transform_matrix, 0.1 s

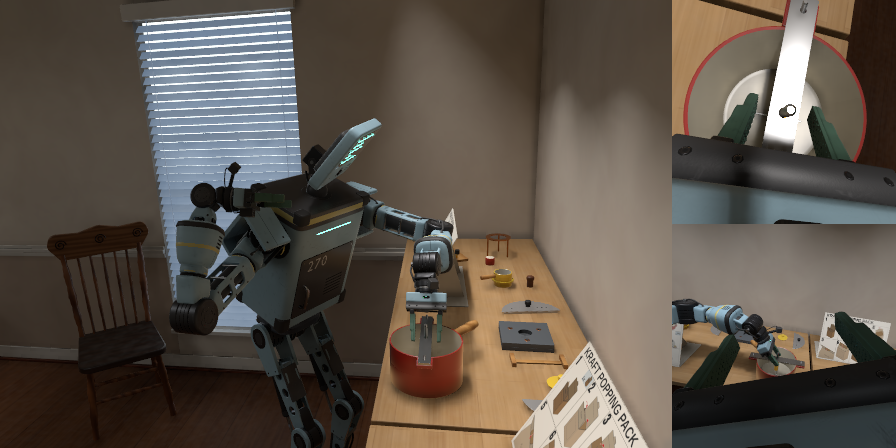R 255 -320 525, 81 58 -7, 57 -74 35, 110. L 561 -117 132, 29 -51 -81, -87 -49 0, 58. Base. Camera 1271 -1265 838, -64 72 -27, 76 65 -5
right matrix: -0.151 0.569 0.808 0.255 0.323 -0.744 0.585 -0.320 0.934 0.350 -0.071 0.525; gripper: 0.110
left matrix: 0.403 -0.869 0.286 0.561 -0.705 -0.495 -0.508 -0.117 0.583 0.003 -0.813 0.132; gripper: 0.058
base: 0.000 0.000 0.000

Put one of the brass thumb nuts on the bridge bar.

right matrix: -0.152 0.569 0.808 0.255 0.323 -0.744 0.585 -0.320 0.934 0.350 -0.071 0.525
left matrix: 0.403 -0.869 0.288 0.561 -0.706 -0.495 -0.507 -0.117 0.583 0.001 -0.813 0.132
